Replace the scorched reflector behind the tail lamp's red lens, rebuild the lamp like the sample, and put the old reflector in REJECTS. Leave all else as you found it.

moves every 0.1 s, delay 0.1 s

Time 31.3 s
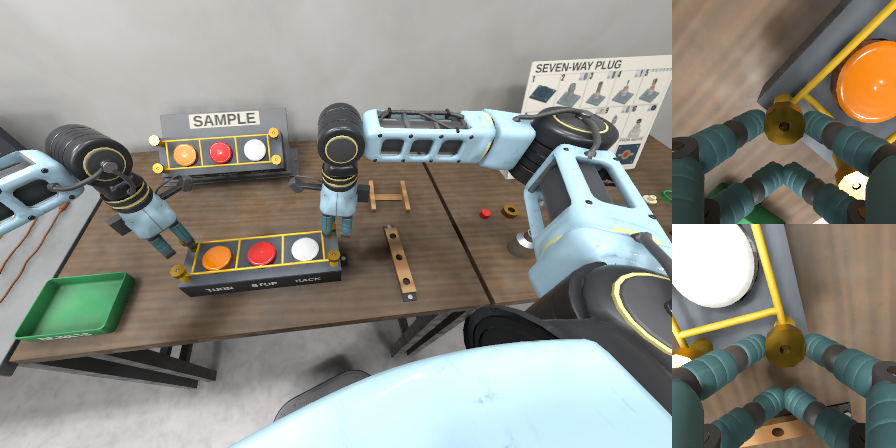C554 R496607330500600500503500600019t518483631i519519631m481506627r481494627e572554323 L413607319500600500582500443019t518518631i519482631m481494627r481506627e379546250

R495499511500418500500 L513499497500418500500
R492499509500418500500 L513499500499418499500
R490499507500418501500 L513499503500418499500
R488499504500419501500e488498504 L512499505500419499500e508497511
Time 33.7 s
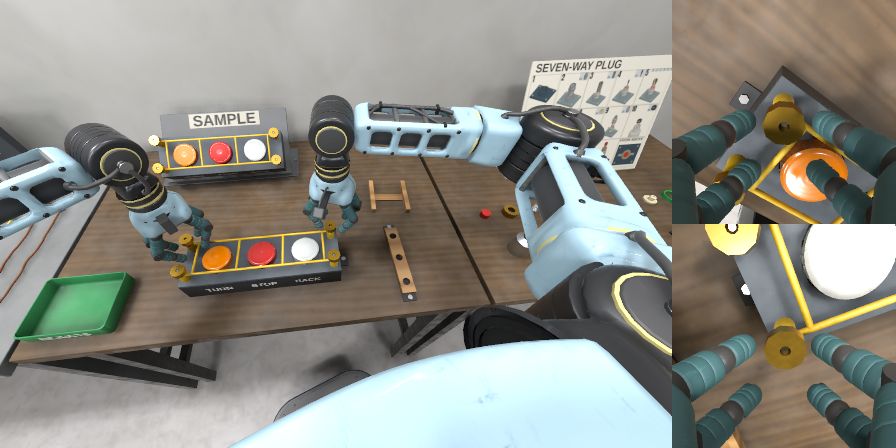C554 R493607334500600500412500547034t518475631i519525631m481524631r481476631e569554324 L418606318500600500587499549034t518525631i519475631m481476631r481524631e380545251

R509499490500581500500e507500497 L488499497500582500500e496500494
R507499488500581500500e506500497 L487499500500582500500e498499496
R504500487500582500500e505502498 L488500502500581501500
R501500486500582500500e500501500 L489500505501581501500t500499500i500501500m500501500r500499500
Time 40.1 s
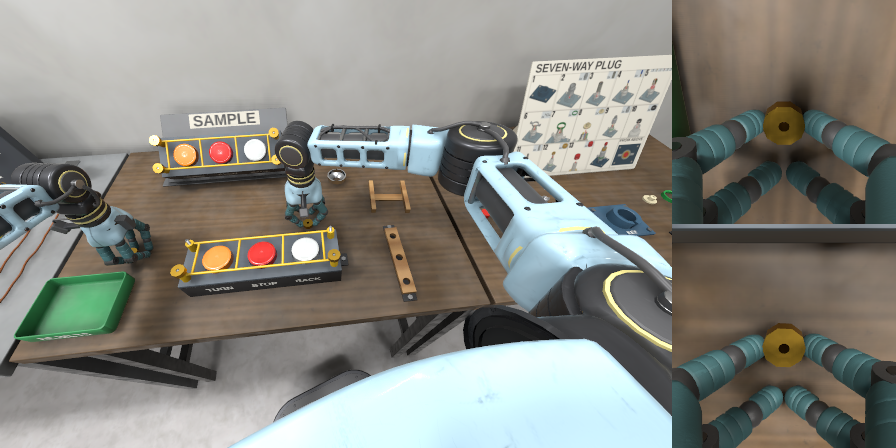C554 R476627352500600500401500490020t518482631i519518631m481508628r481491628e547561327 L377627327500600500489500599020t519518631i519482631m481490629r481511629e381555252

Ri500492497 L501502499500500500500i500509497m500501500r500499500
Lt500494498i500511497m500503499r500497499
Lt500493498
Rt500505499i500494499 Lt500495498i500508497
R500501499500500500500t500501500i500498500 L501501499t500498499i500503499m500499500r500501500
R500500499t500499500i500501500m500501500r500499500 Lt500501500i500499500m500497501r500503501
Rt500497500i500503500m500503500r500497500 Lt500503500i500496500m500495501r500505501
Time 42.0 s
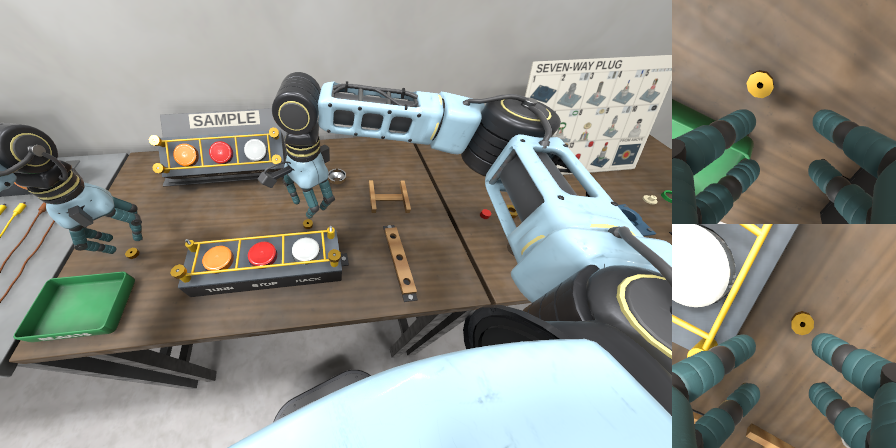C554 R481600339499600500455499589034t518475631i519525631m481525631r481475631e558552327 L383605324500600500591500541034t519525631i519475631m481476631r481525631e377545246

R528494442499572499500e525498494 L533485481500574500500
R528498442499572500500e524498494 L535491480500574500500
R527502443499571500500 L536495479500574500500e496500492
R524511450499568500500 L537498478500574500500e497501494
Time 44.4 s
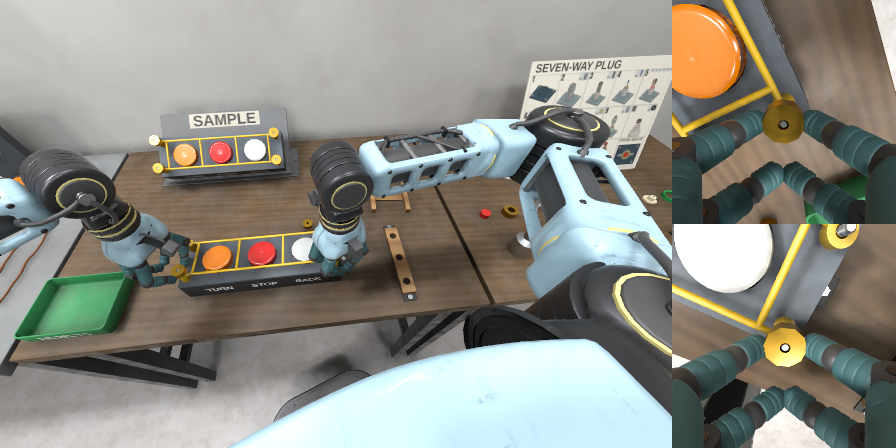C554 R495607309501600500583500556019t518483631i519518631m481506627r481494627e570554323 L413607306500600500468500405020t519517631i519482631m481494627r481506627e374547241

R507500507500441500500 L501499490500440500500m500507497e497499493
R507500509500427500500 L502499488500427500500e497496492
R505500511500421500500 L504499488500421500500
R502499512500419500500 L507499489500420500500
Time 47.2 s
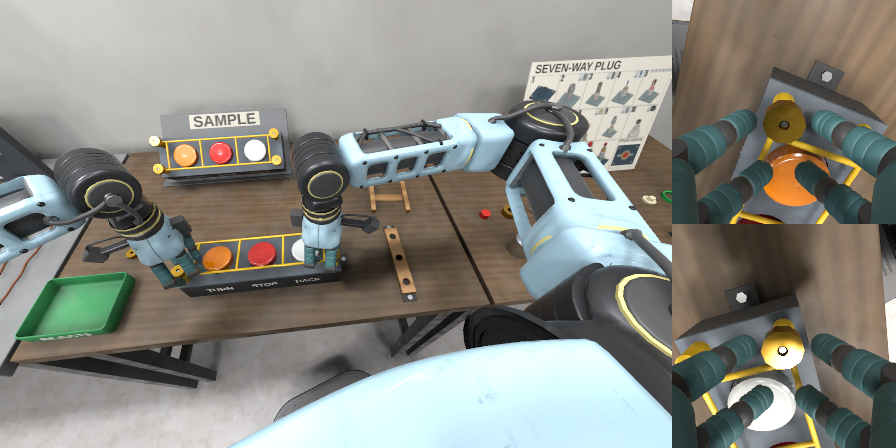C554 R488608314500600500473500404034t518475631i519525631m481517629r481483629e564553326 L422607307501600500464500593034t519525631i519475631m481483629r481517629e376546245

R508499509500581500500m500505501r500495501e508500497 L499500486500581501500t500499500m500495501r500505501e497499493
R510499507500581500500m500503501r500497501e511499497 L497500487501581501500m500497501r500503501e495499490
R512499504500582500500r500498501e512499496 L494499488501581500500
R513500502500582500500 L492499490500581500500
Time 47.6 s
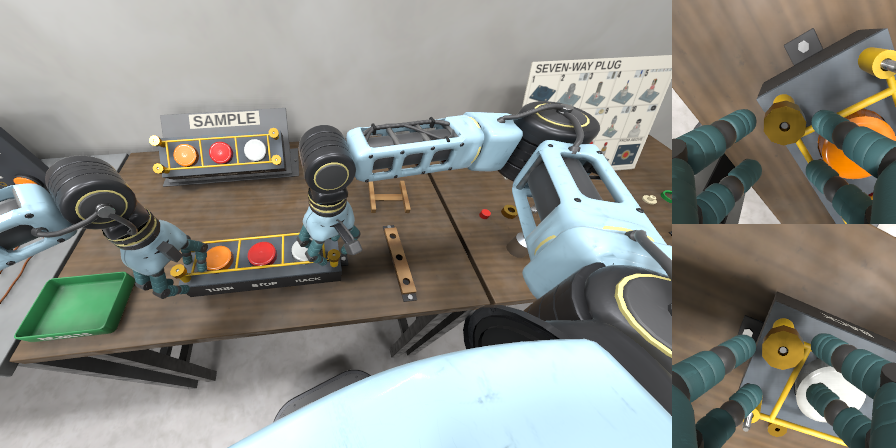C554 R491607317500600499404500472034t518475631i519525631m481523631r481477631e568553324 L421607302500600501559499581034t519525631i519475631m481477631r481524631e375545242

R513500499500581499500m500501500r500499500 L490499492500581500500m500499500r500501500
R513500496500581499500 L489500494500582500500
R512499493500581499500 L488500497501582500500
R510499491500581500500e509500496 L488500500501582500500e498500494
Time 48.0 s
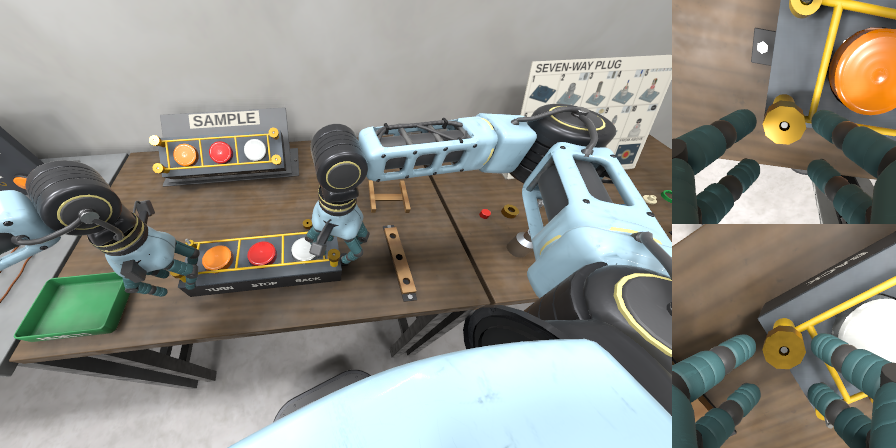C554 R495607316500600500412500548034t518475631i519525631m481524631r481476631e570553323 L419607300501600500599499515034t519525631i519475631m481476631r481524631e373546239

R508500489500582500500e507500497 L488500503501581500500
R505500487500582500500e503501498 L489499505501581501500
R503500487500582500500t500502500i500497500m500497500r500503500e500501500 L491499508501581501500t500498499i500504499m500503499r500497499
R500499486500581500500t500506499i500490498m500491498r500509498 L493499509501582501500t500494499i500510498m500509498r500490498
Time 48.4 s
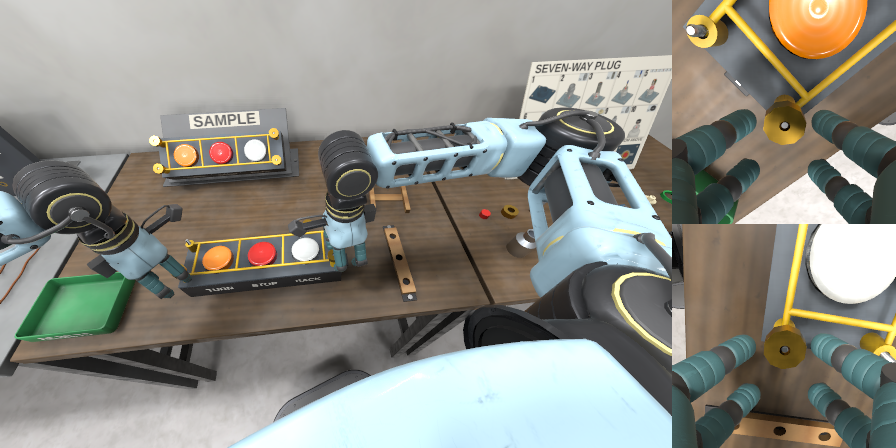C554 R497608313500600500494500600033t518475631i519524631m481524631r481476631e573554322 L414608302501600501565500424033t519524631i519476631m481476631r481524631e373546238

R497500487500581499500t500510500i500495500m500496500r500505500 L496500511500582500500t500490500i500505500m500509500r500495500e503503508
R494499488500581499500t500504500i500495500m500496500r500504500 L498499512500582500500t500497501i500504501m500503501r500497501e505500512
R494500490500568500500i500501500m500497501r500503501 L500500510500568500500t500502501i500498501m500502501r500498501
R496500493500544500500t500498500i500501500r500504501 L501500506501544500500m500502501r500496501
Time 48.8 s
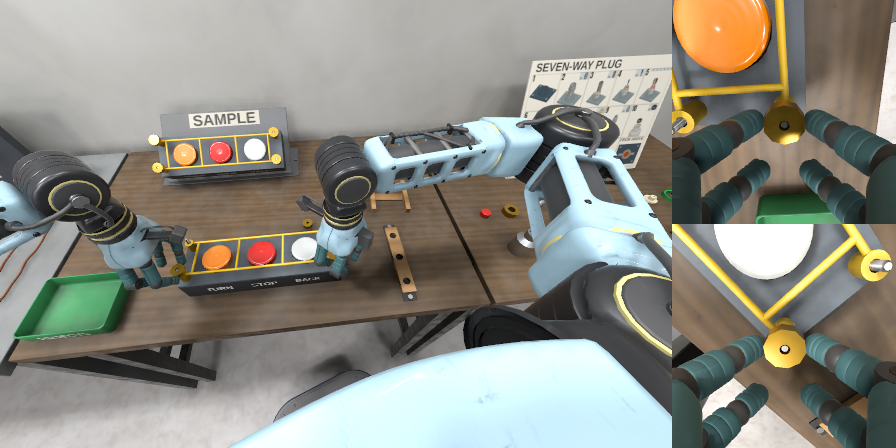C554 R496607310501600500566500575023t518481631i519520631m481519630r481482631e571553323 L413607305501600500492500400024t519520631i519480631m481483631r481519631e374546240

R498500496500522500500t500501500i500498500m500501500r500499500 Lt500496499i500505498m500504499r500497499
R500499498t500506498i500490497m500494497r500506497 Lt500490497i500513496m500510496r500490496
Rt500512496i500483494m500487494r500513494 Lt500495500i500505500m500501500r500499500
Rt500514495i500479492m500482493r500518493 Lt500497499i500504499m500503499r500497499
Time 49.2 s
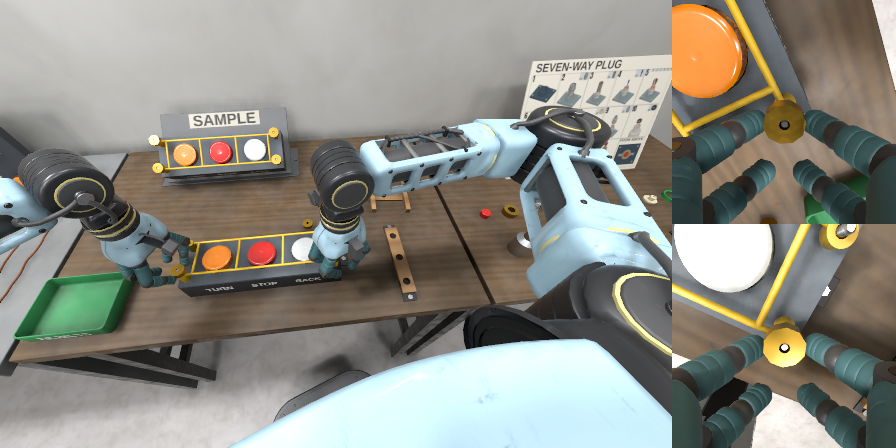C554 R495607308501600500584500554022t518482631i519520631m481515630r481486630e570554323 L413607307501600500466501406021t519518631i519482631m481488629r481512629e374546241

Rm500487495r500513495 Lt500493498i500512496m500507498r500492498
R502499501500487500500t501509497i500485495m500498500r500502500 L500500497500487500500t500488495i500519492m500515493r500484493
R505499504500463500500t501505499i500491498m500504502r500496502 L500500493500463500500t500488495i500520492
R506499507500441501500t500506498i500489497m500502501r500498501 L500499489500440500500t500487495i500520492m500511495r500489495
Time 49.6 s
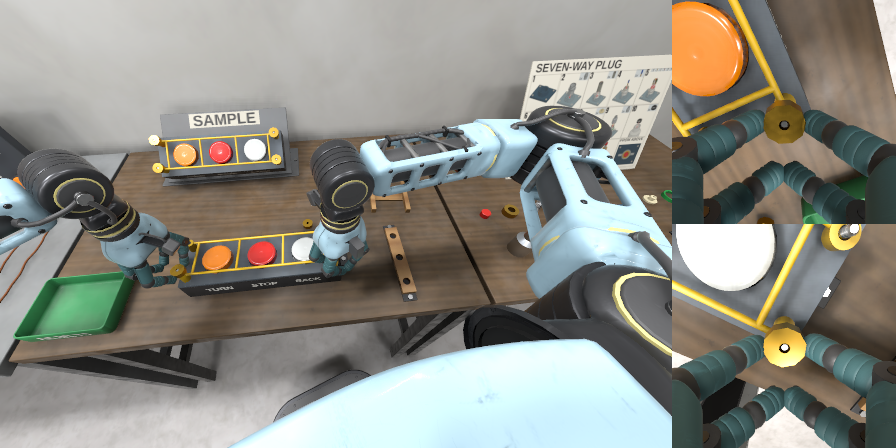C554 R496607309501600500576500565020t519483631i519519631m481507627r481493628e570554323 L413607306501600500478501402019t519518631i519482631m481494627r481506628e374546240

R507499509500427501500t500507498i500487496m500499500r500500499 L502499488499427500500
R505500511500421501500t500509497i500485495m500497499r500503498 L504499487499421500500e499497496
R502499512500419500500t500510497i500483494m500495498r500505498 L507499488499420500500
R499499512500419500500t500511496i500482493m500494497r500506497e500495501 L509499490500419500500
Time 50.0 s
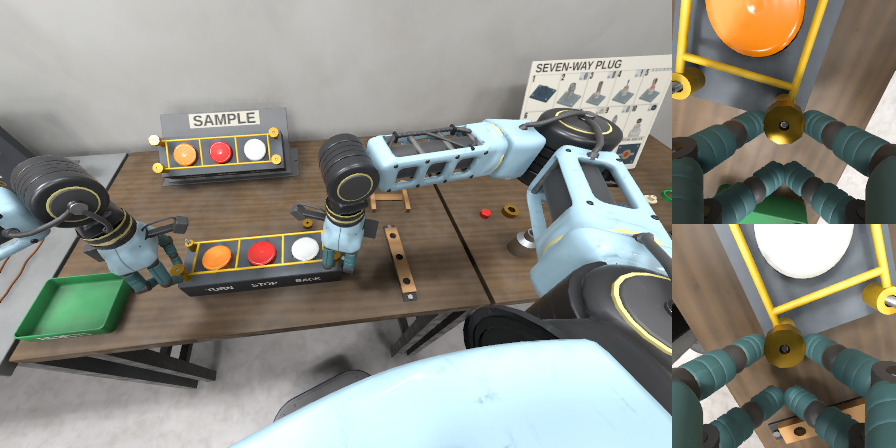C554 R497607312500600500516500599020t519483631i519519631m481507628r481493627e573554322 L414607303500600500548500412019t519518630i519482631m481494628r481506628e373546238

R496499511500419500500t500513495i500480491m500493496r500508496 L511499492500419500500
R494499510500419501500 L512499495500418499500e501499503
R491499508500418501500i500480492r500507497 L513499497500418499500e503497507
R490499506500418500500 L513499500500418499500e503497508
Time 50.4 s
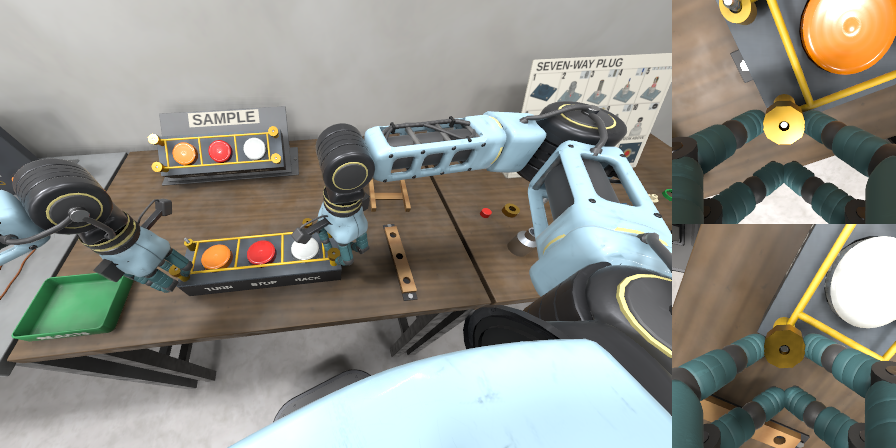C554 R496607316500600499425501566019t519483631i519518631m481506627r481494627e572552323 L417607300500600501600500493019t519518631i519482631m481494628r481506628e373546238

R488499503500418500500 L513499503499419499500e505499512
R487499500500418500500 L511499506499419499500e505500512
R487499497500418501500 L510499508500419500500e506498513
R488499494500419501500 L508499510500418500500
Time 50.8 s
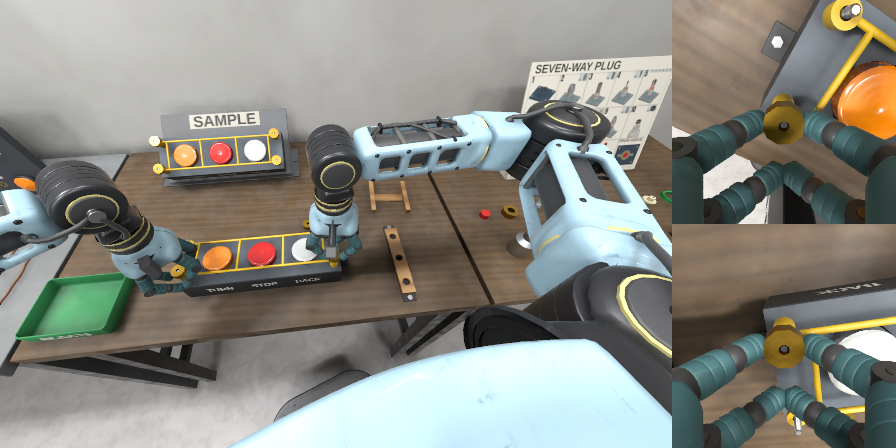C554 R492607317501600500402500482019t519483631i519518631m481506627r481494627e568552324 L421607302501600500568500574019t519517630i519482631m481494628r481506628e374546241

R489499492500419501500 L505499511500418500500
R491499489500419500500 L502499512500418500500
R493499487500418500500 L499499512500419500500
R496499486500418500500e492499502 L496499511500419500500e505498509
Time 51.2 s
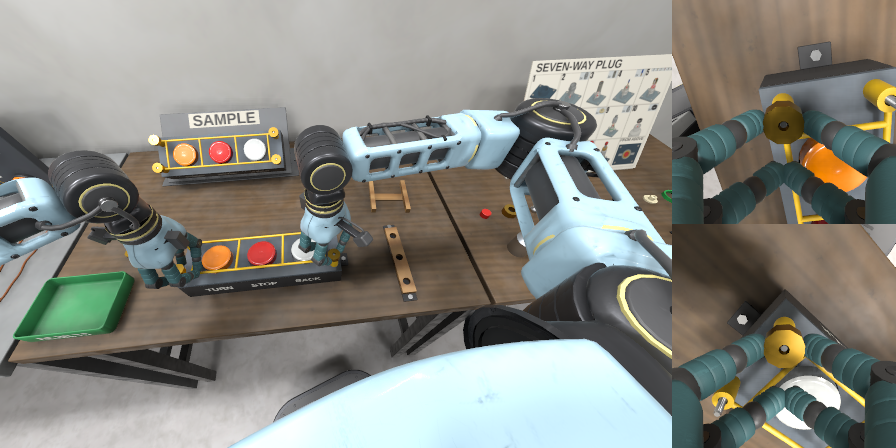C554 R489607315500600500453500412019t519483631i519518631m481506627r481494627e564552325 L422607306500600500484500599019t519517630i519482631m481494628r481506628e376545245

R499499485500418500500e495498501 L494499510500419500500e503497505
R502499485500419500500e498497501 L492499508500419500500e502497504
R505499486500419500500i501481492e501498500 L490499506500418500500e501499502
R504499490500446500500t500506498i501490497m500497499r500503499 L493499503500445500500t500494498i500511496m500505497r500495497
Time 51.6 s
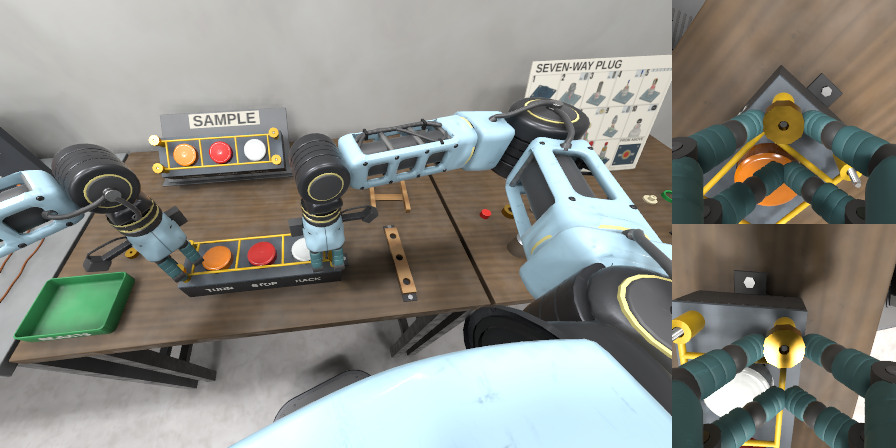C554 R489607311500600500540500408019t519483631i519518631m481506627r481494627e563552326 L420607309500600500413500549019t519517630i519482631m481494628r481506628e377545246

R501499497500493500500t499500500i500500501m500499500r500499500 L500499499500493500500t500499500i500499500m500501500r500501500
R498499504500537500500t500498500i500502500m500502500r500498500 L506499496501538500500t500502500i500498500m500498500r500502500
R497500509500565500500t500496500i500504500m500504500r500496500 L509499493501565500500t500504500i500496500m500496500r500504500
R499500511500576500500t500494499i500507499m500511501r500489501e501500500 L509499491501576500500t500507500i500493500m500488501r500512501
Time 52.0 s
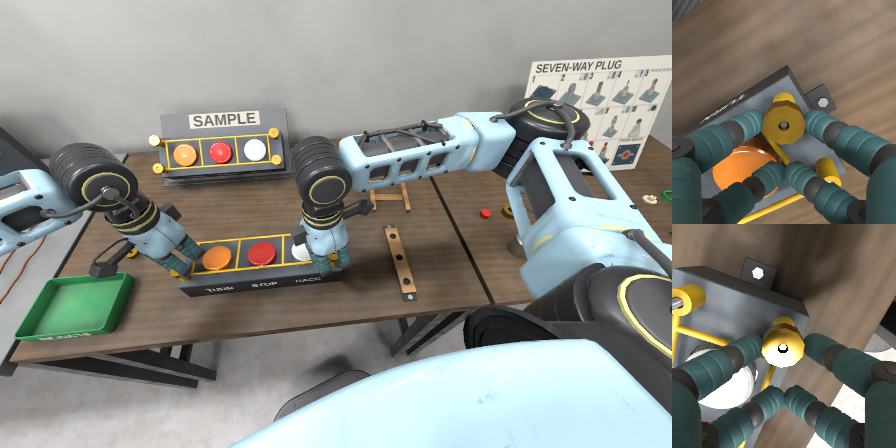C554 R488607311500600500527500404025t519479631i519520631m481508627r481492627e563553326 L421607309501600501420500560025t519520631i519479631m481492628r481508628e377545246

R502500512500580500500t500494500m500513503r500487503 L508500489500580501500t500507500m500486502r500513502e499498498
R504499512500581500500t500498500i500503500m500512503r500488503 L506500487500581501500t500503500i500498500m500487502r500512502
R506500510500581500500m500508502r500492502 L503500486500581501500m500492502r500508502
R509500508500581500500i500499500m500505501r500495501 L500500486500581500500t500498500m500495501
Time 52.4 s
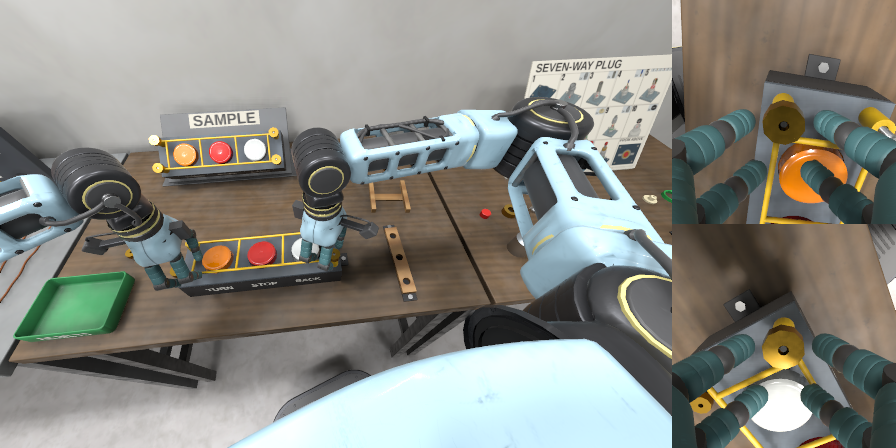C554 R489607315500600500442500418034t519475631i519525631m481521630r481479630e565552325 L422607305500600500496500600035t519526631i519475631m481479630r481521630e376545244

R511500506500581500500m500503501r500497501 L496499487500581500500t500499500m500497501
R512499504500581499500r500498501e511501496 L494499488500581500500
R513499502500581499500e512500496 L492499490501581500500r500501500
R513499499500581499500e512500496 L490500492501581500500
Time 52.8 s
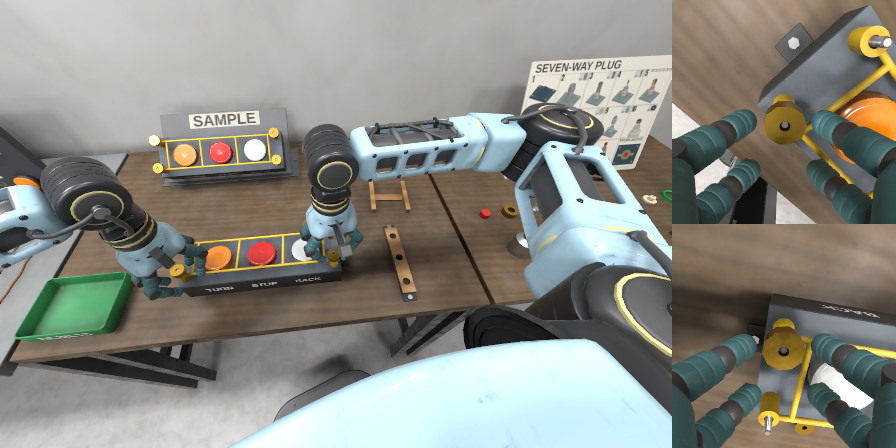C554 R492608317500600500400500494033t519475631i519525631m481524631r481476631e568554324 L421608301500600500576500565033t519525631i519475631m481476631r481524631e374546241

R513500496500582500500e512501495 L488500494501581500500
R511499493500582500500e510500496 L488500497500582500500
R510500491500582500500e509501496 L488499500500582500500
R508500489500581500500e506502497 L488500503500582501500
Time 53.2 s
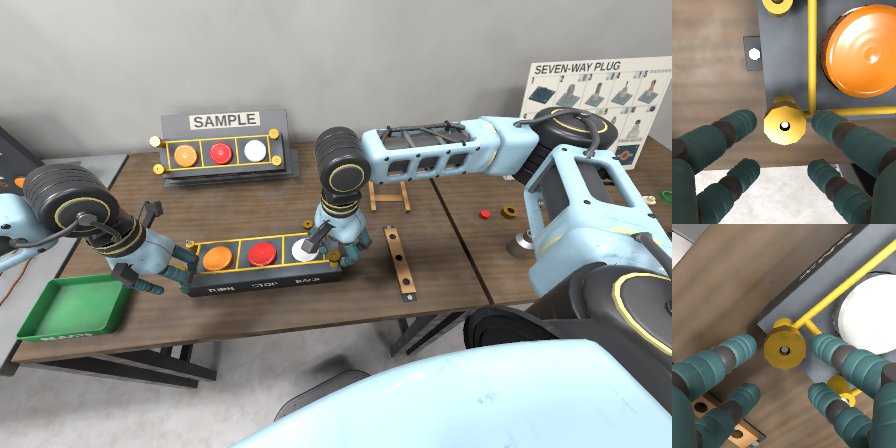C554 R496608316500600500433500575033t519475631i519525631m481524631r481476631e572554323 L417608301501600500598499481033t519525631i519475631m481476631r481524631e373546238

R506500487500581500500e503502498 L489499506501581500500
R503500487500581500500t500501500i500497500m500497500r500503500e501500500 L491500507501581500500t500498499i500503499m500503499r500497499
R500499486500581500500t500506499i500491498m500490498r500510498 L493500509501581500500t500494499i500510498m500509498r500490498
R497499487500581499500t500510500i500494500m500495500r500505500 L496499511501582501500t500490500i500505500m500504500r500495500
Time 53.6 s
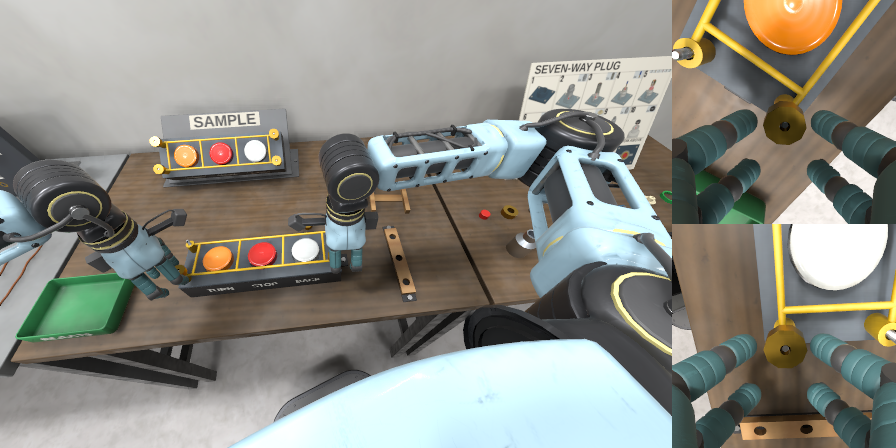C554 R497607312500600500517500599029t519477631i519522631m481521631r481479631e573554322 L414607303501600500547500412028t519522630i519478630m481478630r481521630e373547238

R494499488500581499500t500504500m500496500r500504500 L499499512501582501500t500494501i500504501m500503501r500497501e504500510
R494500490500568500500i500502501m500497501r500503501 L500499510501568500500t500503501i500498501m500502501r500498501e505498511
R496500494500545500500t500502500i500498500m500498500r500502500 L500500506500544500500m500504501r500496501
Rt500507498i500489497m500491497r500509497 Lt500497499i500502499m500501500r500499500
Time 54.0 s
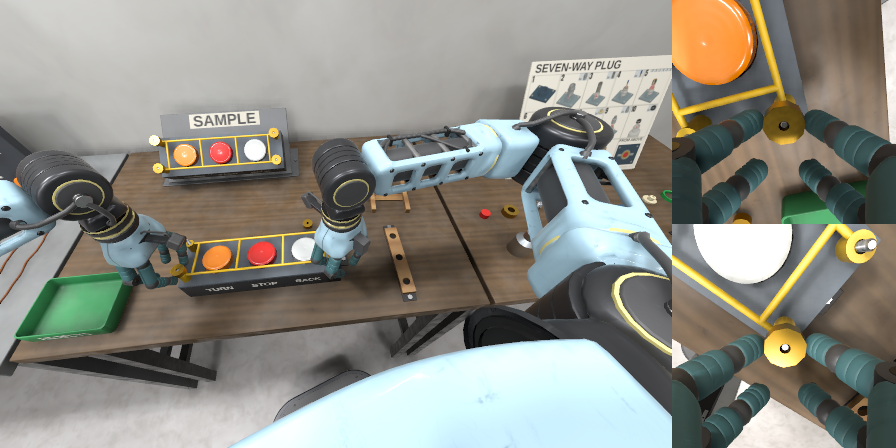C554 R496607309500600500580500560024t519481631i519521631m481516631r481483631e570554323 L413607306501600500472500404026t519522631i519479631m481482631r481517631e374546241

Rt500512496i500482494m500485494r500515494 L501499500t500491498i500511497m500507497r500493497
Rt500509497i500486495m500490496r500510496 Lt500486496i500518494m500513494r500487494
Rt500506498i500493497m500500499r500500499 Lt500486495i500521492m500517493r500483493
Rm500504501r500496501 Lm500512495r500488495
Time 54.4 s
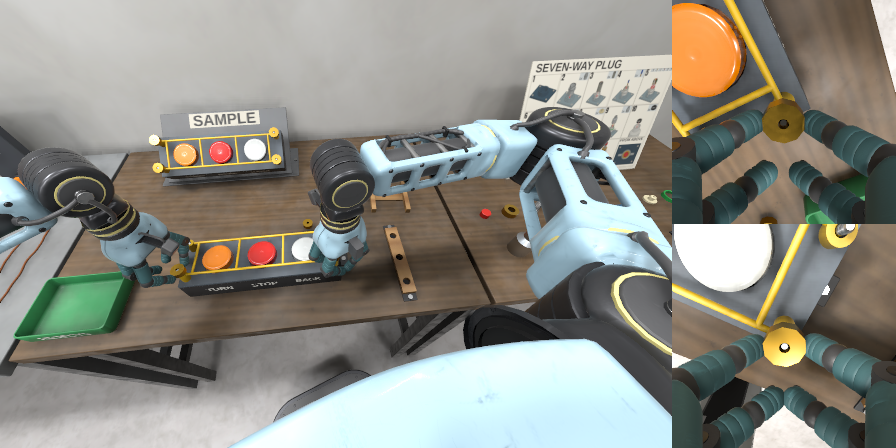C554 R495607308501600500584500554021t518482631i519519631m481507627r481493627e570554323 L413607307501600500465500406020t519518631i519481631m481493627r481506627e374546241

R502499501500487500500 L501499497500487500500t500486495i500521492
R505499504500463500500t500507498i500490497m500499500r500501500 L501499493500463500500
R507499507500441501500t500506498i500491497m500499500r500501500 L501499489500441500500
R507499510500427501500t500507497i500489496m500498499r500503499e509497496 L503499488500427500500
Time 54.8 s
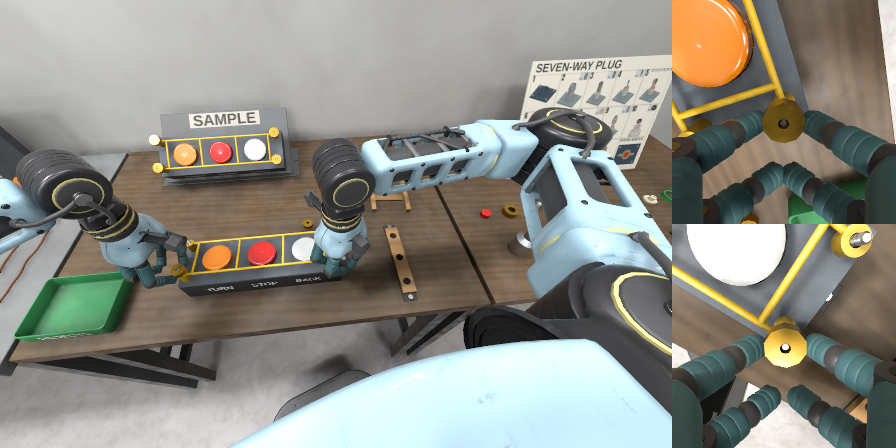C554 R496607309501600499564500577021t518482631i519520631m481509628r481491628e571554323 L413607305500600500495500400020t518517631i519481631m481494627r481506627e374546240

R505499511500421501500t500508497i500487495m500497498r500504498e507497497 L505499488500421500500
R502499512500419501500t500510497i500485495m500495498r500505498e503494499 L508499489500419500500
R499499512500418501500t500511497i500483494m500494498r500506498 L510499490500418499500e499500497
R496499512500418501500t500512496i500481493m500493497r500506497 L511499492500418499500e501498501
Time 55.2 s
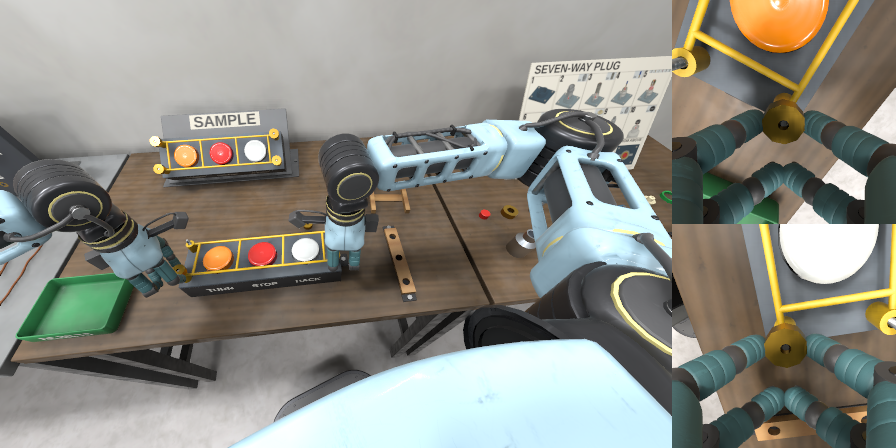C554 R497607313500600499483501599020t518483631i519520631m481507627r481494627e573553322 L415607302500600500573500432020t518517631i519481631m481494627r481506627e373546238

R493499511501418500500r500506497 L512499495500418499500
R491499509501418500500 L513499498499418499500
R489499506500418500500 L513499501499418499500
R487499503500418500500 L512499503499418500500
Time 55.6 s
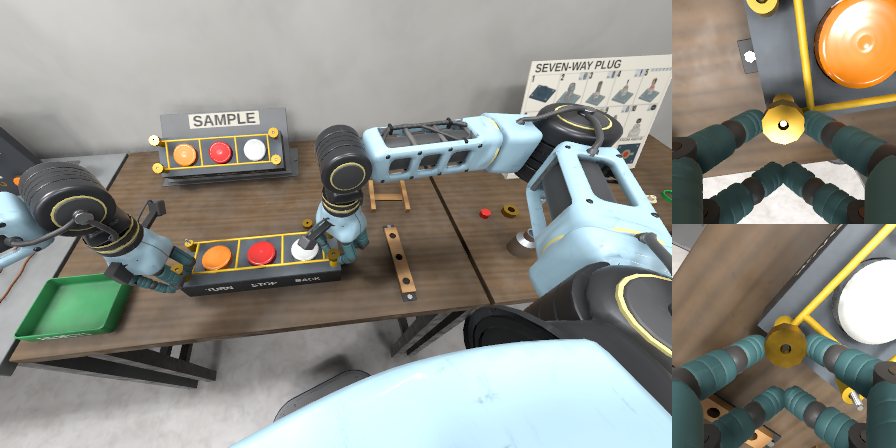C554 R495607317501600500412501548020t518483631i519519631m481506627r481494627e571553323 L418607300501600500599499515020t518517631i519481631m481494627r481506627e373546239

R486499500500418501500 L511499506500418500500
R486499497500418501500e486498505 L509499508500418500500e506496513
R487499494500418500500e487497505 L507499510500418500500e506497513
R489499491500417500500e487497504 L504499511500418500500e506497512
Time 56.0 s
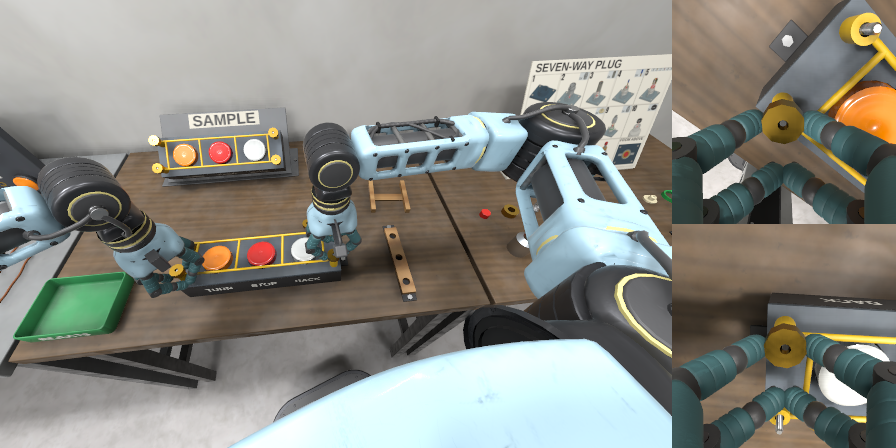C554 R491607317500600500408500461020t518483631i519519631m481506627r481494627e567553324 L422607303500600500550500587020t518517631i519481631m481494627r481506627e375545242

R491499489500417500500e489499503 L502499512500418500500e505499510
R493499487500418500500e490499503 L499499512500418500500e505499510
R496499485500418500500e492499502 L496499511500418500500e505499509
R499499484500418500500e494500501 L493499510500418500500
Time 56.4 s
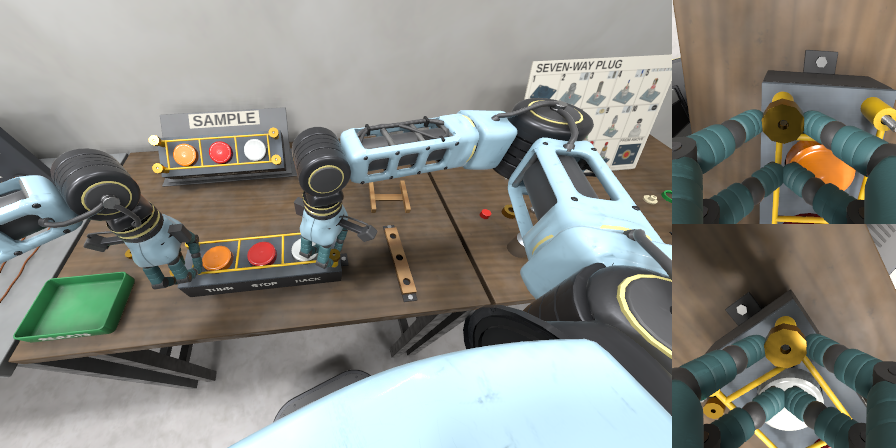C554 R488607314500600500473500404020t518483631i519519631m481506627r481494627e564552325 L422607307501600500463500593020t518517631i519481631m481494627r481506627e377545245

R501499488500445500500t500506498i500490497m500497499r500503499e496500500 L495499505500445500500t500493498i500511497m500503499r500497499
R501499496500492500500t500501500i500501500m500499500r500499500e498501500 L499499499500493500500t501500500i500501500m500501500r500500499
R501499504500537500500t500498500i500502500m500502500r500498500e501500500 L504499493500537500500t500502500i500498500m500498500r500502500
R502500508500564500500t500496500i500504500m500504500r500496500e504501500 L506500489501564501500t500504500i500496500m500496500r500504500
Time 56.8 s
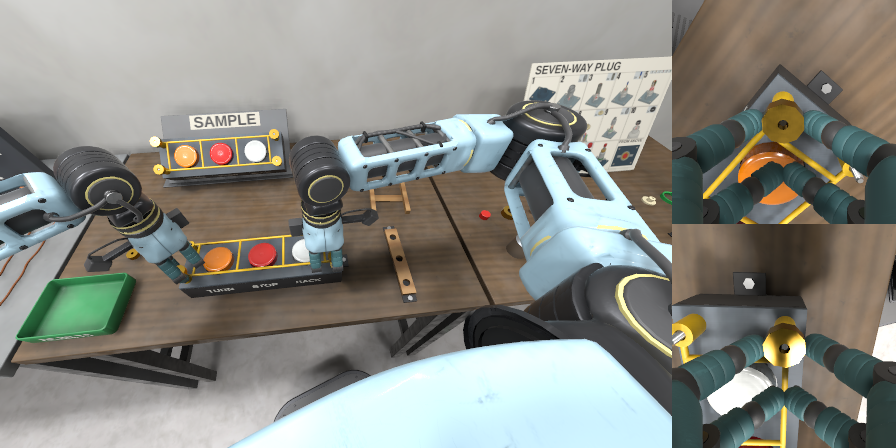C554 R488607312500600500502500400023t518481631i519520631m481507627r481492627e563553325 L422607308501600500439500579023t519519631i519480632m481493627r481507627e377545245

R504499510500576500500t500494500i500507500m500511502r500490502e505501499 L505499488501576501500t500507500i500493500m500489502r500511502e497503495
R507500510500580500500t500494500i500503500m500513503r500487503e507501498 L502499487501579501500t500507500i500496500m500487503r500513503e496501493
R509499509500581500500t500497500m500512503r500488503e509501497 L499499487500581500500t500503500m500488503r500512503e495500491
R511500507500581500500m500508502r500492502e511501496 L497500487500581500500m500492502r500508502e496501491
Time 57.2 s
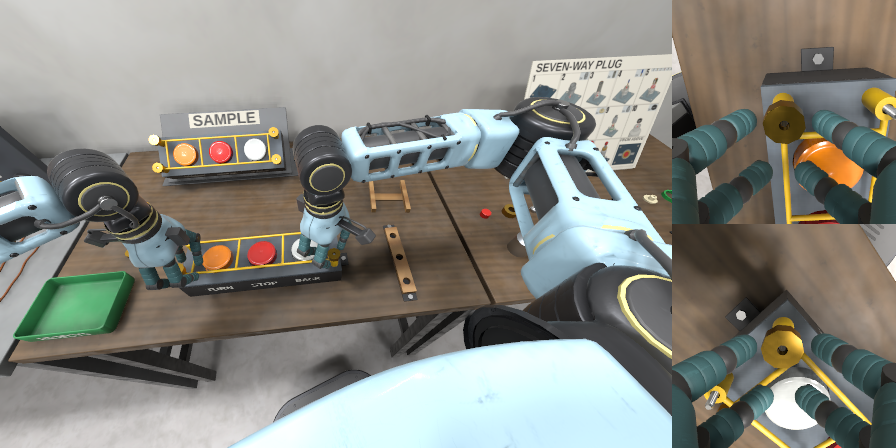C554 R490607316500600500426500433034t518475631i519525631m481519630r481481630e566552325 L422607304500600501519499598035t519526631i519475632m481481630r481519630e376545243

R512500504500581500500t500501500m500505501r500495501e512501496 L494500488500581500500m500495501r500505501e496502491
R513500502500581500500m500503501r500497501e513501496 L492500489500581500500t500499500r500503501e495501490
R513499498500581500500e512502495 L490500492501581500500
R512499496500582500500e511500496 L488500494501582500500
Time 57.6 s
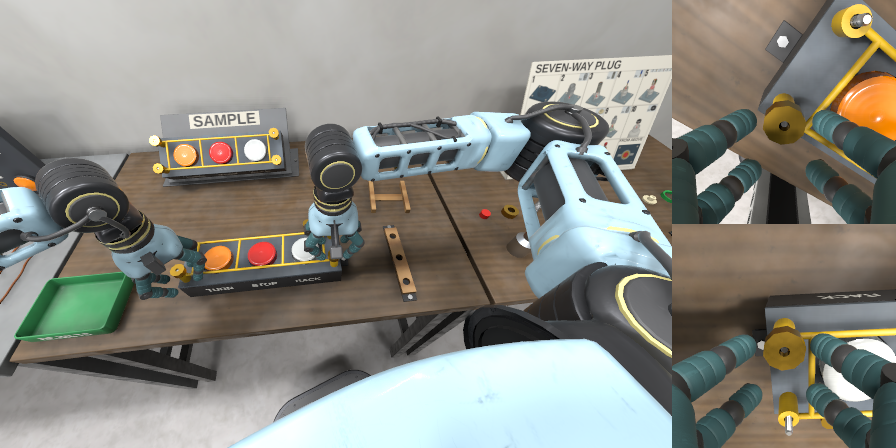C554 R494607317500600500401500516033t518475631i519524631m481523631r481477631e570553324 L420607301501600500588499547034t519525631i519475632m481477631r481523631e374546240

R511500493500582500500m500501500r500499500 L488500497501582500500r500501500
R510500491500582500500 L488500500501582501500m500499500
R508499489500581500500 L488498503501581501500e500500499
R506499488500581500500 L489499505500581501500
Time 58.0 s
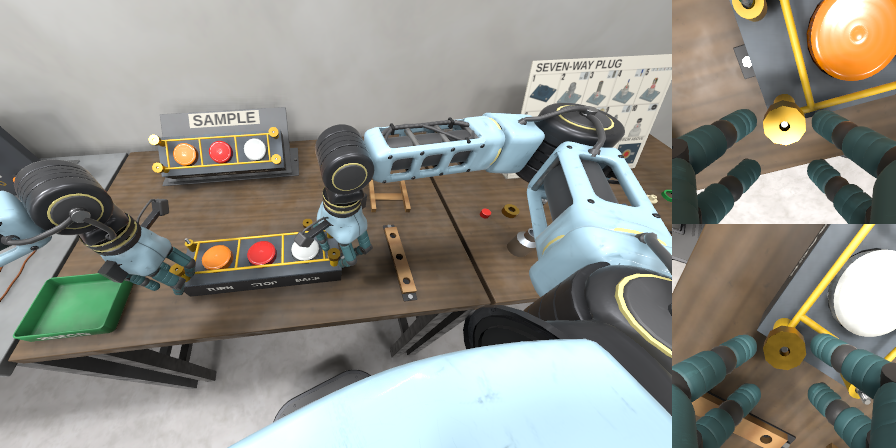C554 R496606315500600500442500582033t518476631i519524631m481524631r481476631e572552323 L417606301501600500595500470033t519525631i519475632m481476631r481524631e373546238

R503500487500581500500t500502500i500497500m500497500r500503500 L491499508500581500500t500498500i500504499m500502500r500497500
R500500486500581500500t500506499i500491498m500491498r500509498 L493500510500581500500t500493498i500511497m500509498r500490498
R497500487500581500500t500505500i500495500m500495500r500505500 L496500511501581500500t500495500i500506500m500509501r500495500
R494499488500581500500t500505500i500496500m500496500r500504500e491501504 L499500511501582500500t500496500i500504500m500503500r500496500e504499510
